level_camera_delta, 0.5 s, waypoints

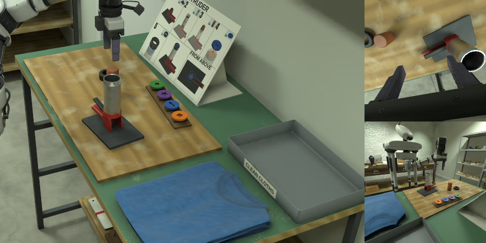R -168 852 1649, 0 100 -1, 39 -1 -92, 75. Base. Camera 1087, 3 55 83, 100 -5 0

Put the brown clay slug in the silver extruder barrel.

R486590633501469500500 B500500500
